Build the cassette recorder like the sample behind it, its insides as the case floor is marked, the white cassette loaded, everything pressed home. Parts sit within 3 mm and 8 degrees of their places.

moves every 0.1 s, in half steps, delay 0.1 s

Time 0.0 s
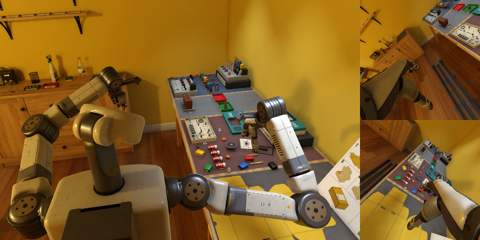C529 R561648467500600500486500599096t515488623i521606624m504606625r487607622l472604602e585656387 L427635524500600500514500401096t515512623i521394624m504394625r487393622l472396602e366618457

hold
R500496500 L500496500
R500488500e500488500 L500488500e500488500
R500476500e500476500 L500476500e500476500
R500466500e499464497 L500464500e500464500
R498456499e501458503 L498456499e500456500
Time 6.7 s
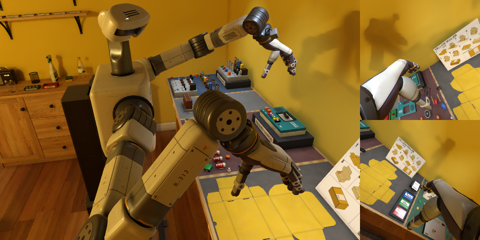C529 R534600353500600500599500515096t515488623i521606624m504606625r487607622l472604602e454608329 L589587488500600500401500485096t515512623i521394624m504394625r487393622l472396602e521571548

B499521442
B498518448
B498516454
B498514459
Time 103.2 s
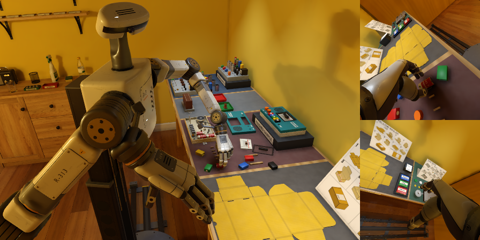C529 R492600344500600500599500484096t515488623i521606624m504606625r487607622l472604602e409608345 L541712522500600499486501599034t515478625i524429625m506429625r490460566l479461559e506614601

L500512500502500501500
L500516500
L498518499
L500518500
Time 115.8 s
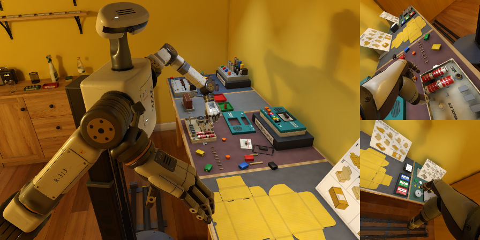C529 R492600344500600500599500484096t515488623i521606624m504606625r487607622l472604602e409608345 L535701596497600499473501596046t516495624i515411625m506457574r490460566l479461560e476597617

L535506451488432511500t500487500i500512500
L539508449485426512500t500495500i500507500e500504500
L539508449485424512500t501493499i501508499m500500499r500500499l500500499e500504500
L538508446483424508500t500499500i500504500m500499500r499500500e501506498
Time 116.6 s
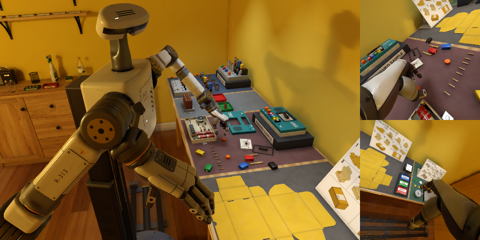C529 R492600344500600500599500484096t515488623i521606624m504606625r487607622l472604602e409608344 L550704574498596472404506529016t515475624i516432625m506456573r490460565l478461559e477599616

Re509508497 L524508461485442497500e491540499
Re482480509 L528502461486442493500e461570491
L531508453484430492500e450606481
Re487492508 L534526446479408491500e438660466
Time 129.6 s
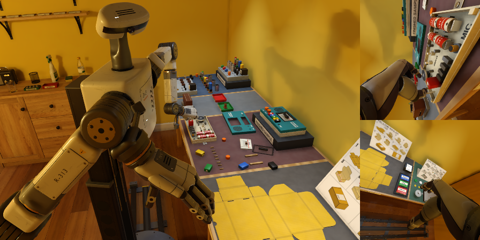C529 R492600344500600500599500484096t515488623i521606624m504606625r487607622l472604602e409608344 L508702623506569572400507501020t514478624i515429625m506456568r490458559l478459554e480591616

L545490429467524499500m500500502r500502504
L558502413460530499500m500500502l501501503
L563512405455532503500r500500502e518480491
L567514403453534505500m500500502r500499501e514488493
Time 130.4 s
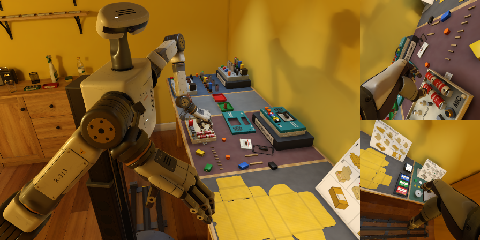C529 R492600344500600500599500484096t515488623i521606624m504606625r487607622l472604602e409608344 L530703588520595522407511534020t514478624i515428625m507456574r490460566l479461559e487582613

L554512426465526513500
L539510452477518509500
L531508465483512508500
L529506464484512506500
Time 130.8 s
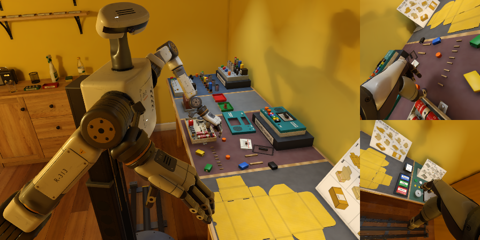C529 R492600344500600500599500484096t515488623i521606624m504606625r487607622l472604602e409608344 L541705572512599496413513548020t515478624i515428625m507456574r490460566l479461559e476595617

L529506460484512506500e484566494
L539510445479516510500e496586485
L558514423471524519500e508626467
L569520407465530527500
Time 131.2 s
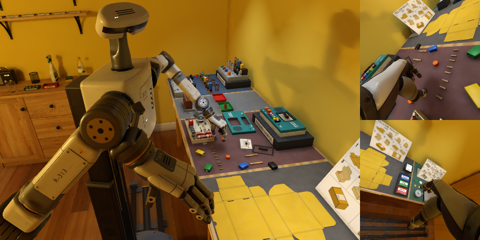C529 R492600344500600500599500484096t515488623i521606624m504606625r487607622l472604602e409608345 L547707563506598483417514554020t514478624i515428625m507456574r490460566l479461559e471610616

L577518400464532529500
L577518395466532530500
L577518395466532533500
L571518401470530530500
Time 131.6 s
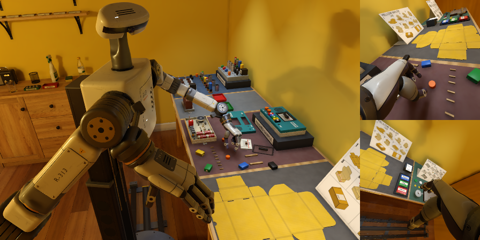C529 R492600344500600500599500484096t515488623i521606624m504606625r487607622l472604602e409608344 L560711543481590461428514567020t514478624i515428625m507456574r490460566l479461559e483639601

L562516414477526528500
L548512436483520522500
L531506458490512515500
L516504477494506508500
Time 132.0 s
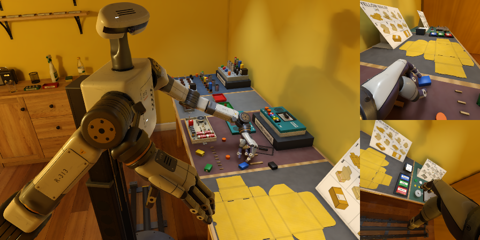C529 R492600344500600500599500484096t515488623i521606624m504606625r487607622l472604602e409608344 L572713525456576452439514578020t514478624i515428625m507456574r490460566l479461559e507648575

L504502493499502504500
hold
hold
hold
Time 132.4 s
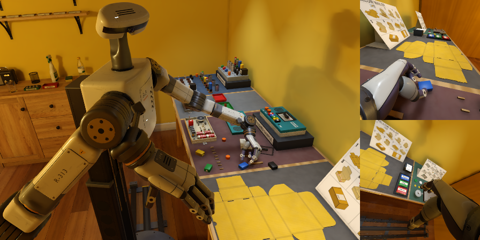C529 R492600344500600500599500484096t515488623i521606624m504606625r487607622l472604602e409608344 L574713522451573451440513579020t515478624i515428625m507456574r490460566l479461559e512648569

L502504501
L500508500
L500512500
L500518500
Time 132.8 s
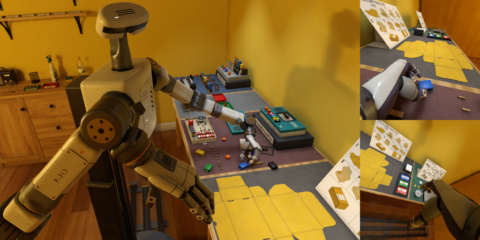C529 R492600344500600500599500484096t515488623i521606624m504606625r487607622l472604602e409608344 L574714522452573451440513579020t514478624i515428625m507456574r490460566l479461559e513648568

L500520500
L500520500
L500514500
L500510500t500496500i500504500
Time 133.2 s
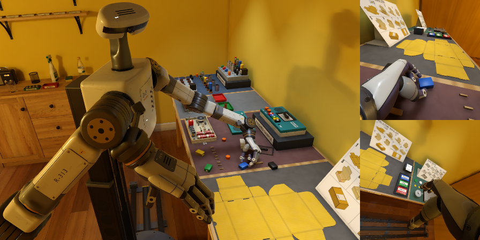C529 R492600344500600500599500484096t515488623i521606624m504606625r487607622l472604602e409608345 L574718522452573451440513579020t514478624i515428625m507456574r490460566l479461559e514648565

hold
Li500504500
Lt499496500i500504500
Lt499498500i500502500
Lt499492498i501508498m500500498r500500498l500499499
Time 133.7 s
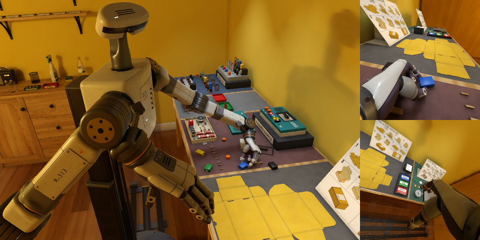C529 R492600344500600500599500484096t515488623i521606624m504606625r487607622l472604602e409608345 L574719522452573451440513579016t516475624i515432625m507456574r490460566l479461559e515648563

Lt499485496i502514496m500500497r500500497l501500497
Lt500484495i503516495m500500497r500500497l501499497
Lt500483495i503516495m500500497r500500497
L500500500t500484496m500500497r500500497l501500498
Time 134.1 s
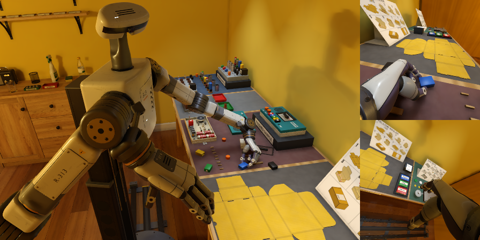C529 R492600344500600500599500484096t515488623i521606624m504606625r487607622l472604602e409608344 L574719522452573452440513579014t517473624i515433625m507456572r490460563l479461557e515648563

L500496500t499486496i501514496m500500497r500500497l500500498
L500490500t500487497i501512497m500500497r500500497l500500498
L500484500t500493499i500507499m500500497r500499497l500500498
L497478505502498497500m500500497l500499498
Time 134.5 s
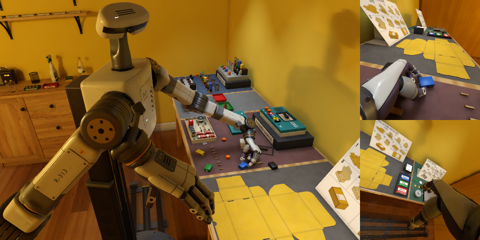C529 R492600344500600500599500484096t515488623i521606624m504606625r487607622l472604602e409608344 L574718522451573452440513579014t516473624i515434625m507456568r490460560l479460554e515648565

L492474512502496494500m500500497
L479472532508488488500i501507498m500499498r500499499l500499499
L464474550512482482500
L445474572518476473500t501492498i501508498r499499499l500499499
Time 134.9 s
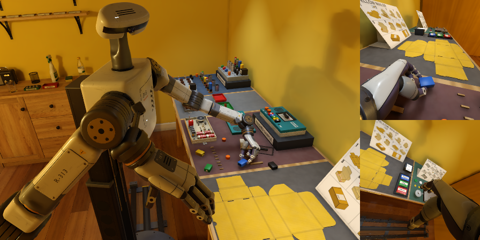C529 R492600344500600500599500484096t515488623i521606624m504606625r487607622l472604602e409608344 L572714524456576452438513577015t515474624i515433625m507456564r490459558l478459552e507648575

L436474582523472470500t501489497i501510497m500500499r499499499
L428474589527468467500t502487497i502512497e371424621
L425474591531466468500t501486496i502513496r500499499e383396607
L421474596536464468500t501487497i502512497e408362595
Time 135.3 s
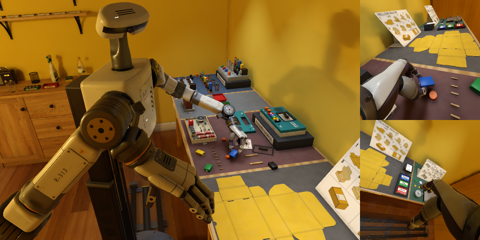C529 R492600344500600500599500484096t515488623i521606624m504606625r487607622l472604602e409608345 L563710539477588458429515569014t516474624i515433625m507455563r490458557l478458551e483639601

L422474595537464470500t501486497i502513497e447332575
L426476590536466471500t501484496i502515496e497320548
L428478589538466475500i502516495e529334522
L430480595543466478500t501484495e538364501
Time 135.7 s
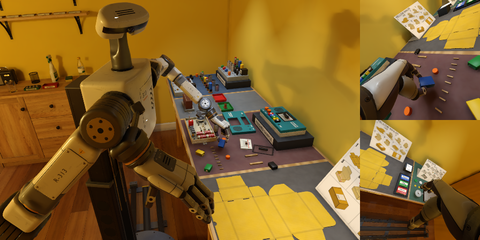C529 R492600344500600500599500484096t515488623i521606624m504606625r487607622l472604602e409608344 L547704561509598482416517551014t516473624i515433625m507455563r490457556l478458551e472607616

L428482601547464481500e531400494
L428482601547462483500
L428480601548462486500
L429482599548464489500
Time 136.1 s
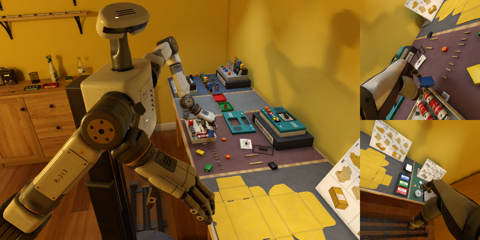C529 R492600343500600500599500484096t515488623i521606624m504606625r487607622l472604602e409608344 L533700581523596516408517534014t516473624i515434625m507455563r490457556l478458551e478585616

L432482599550464493500
L434486595549464494500
L434488595550464497500
L443498582543468500500
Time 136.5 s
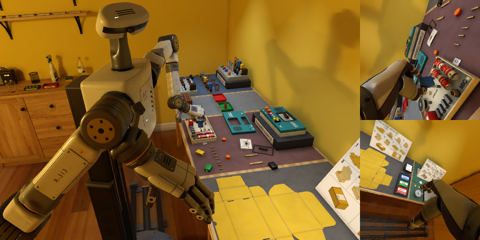C529 R492600344500600500599500484096t515488623i521606624m504606625r487607622l472604602e409608344 L521696599521585547403514518014t516473624i515434625m507455563r490457556l478458551e480583615

L456508567535474502500
L473526544523482501500
L485538526513490502500t501484496i502514496
L495542511t501490498i502509498
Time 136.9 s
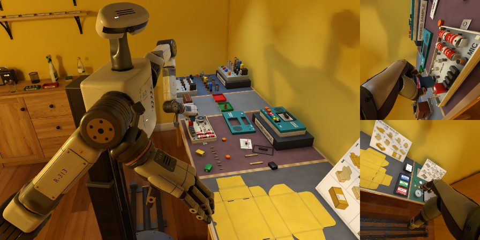C529 R492600344500600500599500484096t515488623i521606624m504606625r487607622l472604602e409608344 L509696617509568573401512501014t516473624i515434625m507455563r490457556l478458551e476590616

L499540504t500493499i501506499
L501530498
L501520498
L501510498
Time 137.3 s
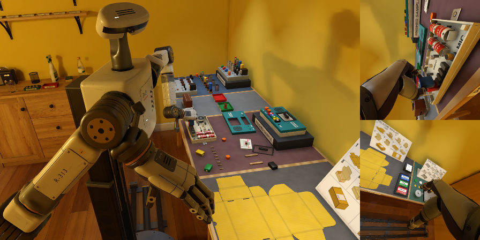C529 R492600344500600500599500484096t515488623i521606624m504606625r487607622l472604602e409608344 L508703618507566574401511499015t516474624i515433625m507455563r490457556l478458551e472598617

hold
hold
L500500500
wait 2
L499500502503500502500
L501502503505500503500
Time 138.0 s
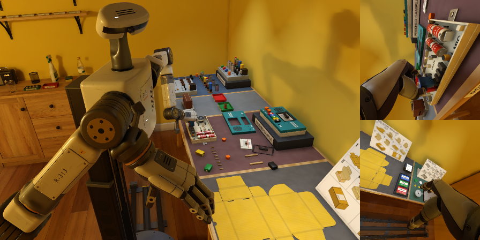C529 R492600344500600500599500484096t515488623i521606624m504606625r487607622l472604602e409608344 L508705618507566574401511499015t516474624i515433625m507455563r490457556l478458551e471600617

L501506503505500503500
L501508503505500503500
L499510502
L499510502
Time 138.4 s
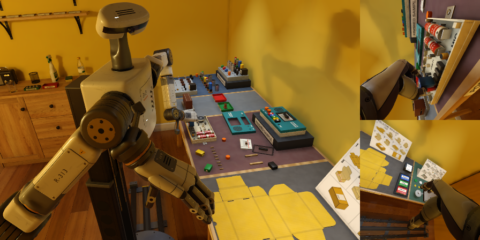C529 R492600344500600500599500484096t515488623i521606624m504606625r487607622l472604602e409608344 L508706619506564577400509500015t516474624i515433625m507455563r490457556l478458551e471602617

L498512499
L498514499500500500500t503492498i502508498
L498518499t504490497i502510497
L499516502t505488497i502512497
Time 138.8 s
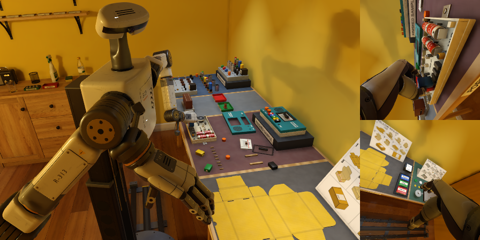C529 R492600343500600500599500484096t515488623i521606624m504606625r487607622l472604602e409608344 L508708619506563577400509500014t514473624i515433625m507455563r490457556l478458551e470604617

L499518502t505488497i502515496
L502512501t501490498i501511498
L503510499t500494499i501507499
L500512500t501492498i501508498
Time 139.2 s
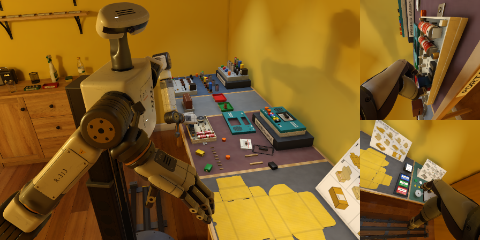C529 R492600344500600500599500484096t515488623i521606624m504606625r487607622l472604602e409608344 L508710619505563577400509500014t517473624i515433625m507455563r490457556l478458551e469607617

L501512503t502490498i501510498
Lt503488497i502512497
L501510503t504487497i502514496
Lt504485496i502515495
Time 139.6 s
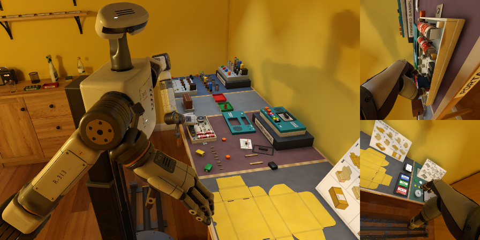C529 R492600343500600500599500484096t515488623i521606624m504606625r487607622l472604602e409608344 L508711619506563578400509500014t514473624i515433625m507455563r490457556l478458551e468608617

Lt504484496i502516495
hold
Lt504485496i502514496
L502504504t502493499i501506499
L502502504t500501500i500499500
Lt500503500i500498500
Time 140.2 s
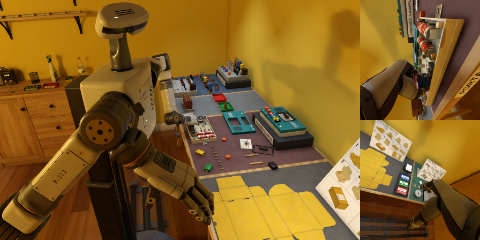C529 R492600343500600500599500484096t515488623i521606624m504606625r487607622l472604602e409608344 L508711618505563577400509500014t515473624i515433625m507455563r490457556l478458551e468608617

Lt500503500i500497500
L501498503
L498490499
L498478499
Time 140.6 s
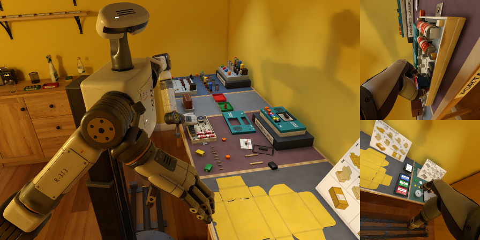C529 R492600344500600500599500484096t515488623i521606624m504606625r487607622l472604602e409608344 L508711619506563577400509500019t515477624i515430625m507455563r490457556l478458551e468608617

L498468499m500500501r500500501
L502458497t500501500i500499500m500501505r500502503l500500503
L502452489500502500500t500502500i500497500m500500506r500502506l500501504
L504458472500504500500t500504500i500496500m500500506r500500504l501503504
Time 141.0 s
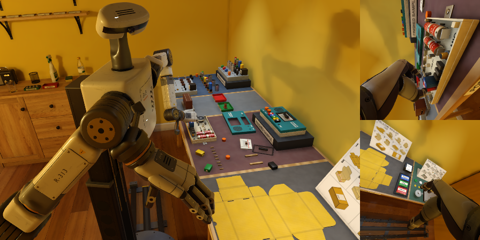C529 R492600344500600500599500484096t515488623i521606624m504606625r487607622l472604602e409608344 L508705619506563577400509500020t515477624i515429625m507456565r490458557l478458552e471602617

L506470448502506501500m499500506r500500502l501502504
L510486420502510501500i500498500r500500502l501501504
L514500399502514504500m500501503
L517512384502516504500r500500502
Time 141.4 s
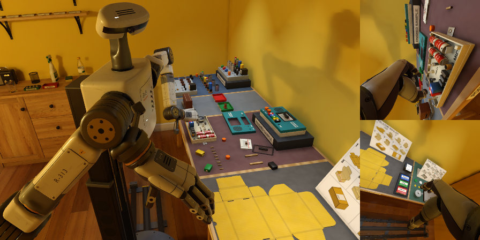C529 R492600344500600500599500484096t515488623i521606624m504606625r487607622l472604602e409608344 L509699606510563577400508506025t514481624i515425625m506456573r490459562l479461558e472600617

L517516377503516502500m500500501r500500502l500500501
L516516376502518501500r500500502
L516516376501518503500
L517516377502518504500r500501501
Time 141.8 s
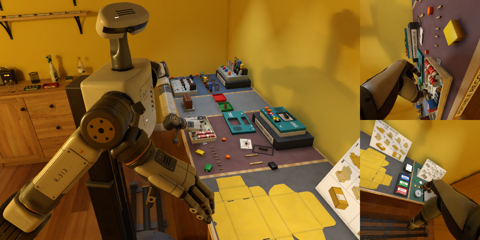C529 R492600344500600500599500484096t515488623i521606624m504606625r487607622l472604602e409608344 L513702582517562577402506517025t514481624i515425625m506457574r490459565l478461559e465619614

L518518372503518502500r500501501
L517516374503518502500
L517516374502518501500
L517516374502518501500e508592423
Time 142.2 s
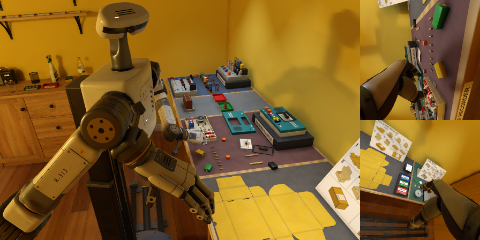C529 R492600344500600500599500484096t515488623i521606624m504606625r487607622l472604602e409608344 L517705556525561576404503529025t514481624i515425625m506457574r490460566l478461559e461642603

L516516376503516502500e514584418
L517516377503516502500e516576415
L517516381501516503500e516564415
L514518396502516501500
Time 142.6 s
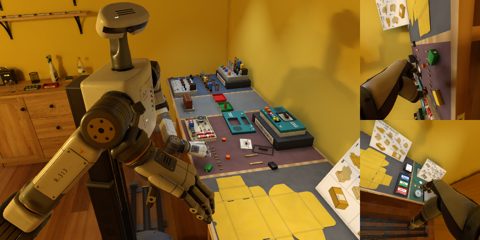C529 R492600344500600500599500484096t515488623i521606624m504606625r487607622l472604602e409608344 L520708531532559574408501539025t514481624i515425625m506457574r490460566l478461559e463659586

L511516416502512501500
L506518444502508501500
L506516470
L502516489
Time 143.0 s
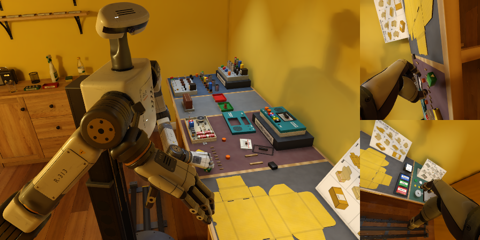C529 R492600344500600500599500484096t515488623i521606624m504606625r487607622l472604602e409608344 L523711516537558572411500546025t514481624i515425625m506457574r490460566l478461559e465668573

L501512496497502501500
L500510500
hold
L500504500
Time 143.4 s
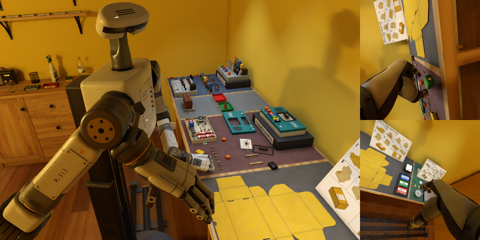C529 R492600344500600500599500484096t515488623i521606624m504606625r487607622l472604602e409608345 L523714515538559571412500547025t514481624i515425625m506457574r490460566l478461559e465669571

hold
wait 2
L499502502
L499506502
L500512500
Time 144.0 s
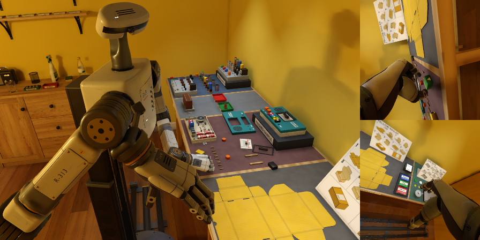C529 R492600344500600500599500484096t515488623i521606624m504606625r487607622l472604602e409608345 L523714515538559571412500547025t514481624i515425625m506457574r490460566l478461559e465669571

L500516500
L500518500
L500518500
L500514500
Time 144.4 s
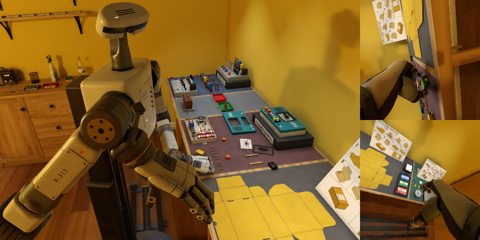C529 R492600344500600500599500484096t515488623i521606624m504606625r487607622l472604602e409608345 L523717515538559571412500547025t514481624i515425625m506457574r490460566l478461559e465669571

L500510500t500496500i500505500
hold
Lt500496500i500505500
Lt500497500i500505500
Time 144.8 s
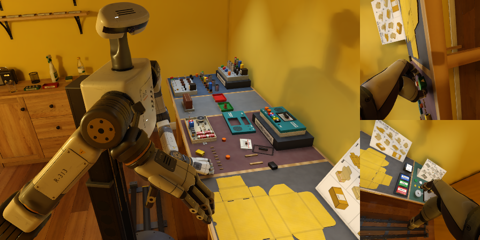C529 R492600344500600500599500484096t515488623i521606624m504606625r487607622l472604602e409608345 L523719515538559571412500547021t515478624i515428625m506457574r490460566l478461559e464669570

Lt500497500i500505500
Li500505500
Lt500497500i500505500
Li501504499
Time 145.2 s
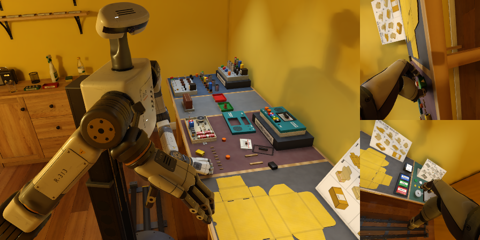C529 R492600344500600500599500484096t515488623i521606624m504606625r487607622l472604602e409608345 L523719515538559571412500547016t515476624i515433626m506457574r490460566l478461559e464669570

Lt501491498i501509497m500500498r500499498l501500498
Lt501484496i502515495m500500497r500500497
Lt502483495i502515495m500500497r500500497l501500497e510500499
Lt502483496i503516496m500500497r500500497e532496502
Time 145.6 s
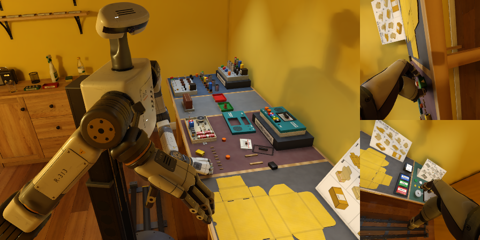C529 R492600344500600500599500484096t515488623i521606624m504606625r487607622l472604602e409608345 L523719515538559571412500547014t515475624i515435625m506456572r490460564l479461558e464669570

Lm500500497r500500497l501500497e554490505
Li502516495m500500497r500500497e575484507
Lm500500497r500500497l500500498e579482504
Lm500500497r500499497l500500498e566484498
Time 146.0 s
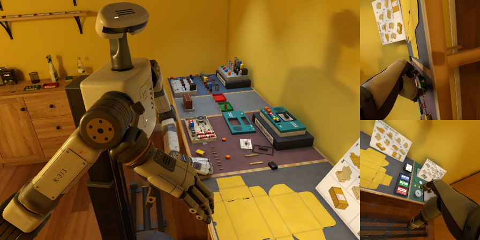C529 R492600344500600500599500484096t515488623i521606624m504606625r487607622l472604602e409608344 L523719515538559571412500547014t515474624i516434625m506456568r490460561l479461555e473667571

Le558484496
L500498500m500500497r500499498l500499498
L500494500
L500488500
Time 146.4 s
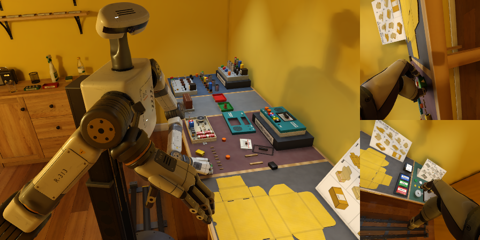C529 R492600344500600500599500484096t515488623i521606624m504606625r487607622l472604602e409608344 L523719515538559571412500547014t515474624i515435625m506456564r490459557l479460552e484665571

L499484502m500499499r499499499l500499499
L499478504500502500500
L498476513496508502500
L497474527491518506500r500498499l500499500
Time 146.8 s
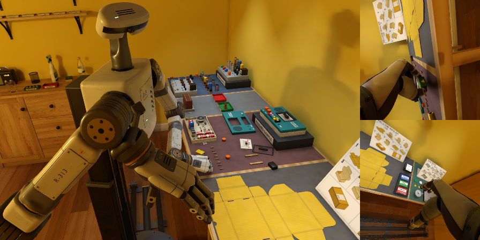C529 R492600344500600500599500484096t515488623i521606624m504606625r487607622l472604602e409608344 L523715515538559571412500548014t515474624i515435625m506455563r490458556l478459551e484664572

L493476546485530512500
L491476568477544516500e503384632
L488478583474554521500e498340648
L487478588475558527500e488316634
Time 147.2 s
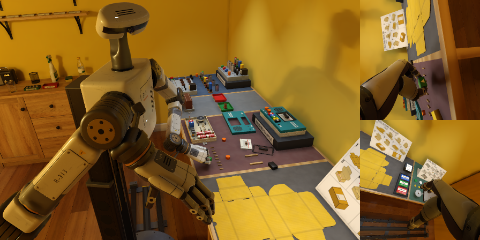C529 R492600344500600500599500484096t515488623i521606624m504606625r487607622l472604602e409608344 L522711525548570553426500567014t515474624i515435625m506455563r490457556l478458551e484650590

L487480585478558529500e476310609
L488480583481558533500
L491480583482556534500
L492482577486552532500
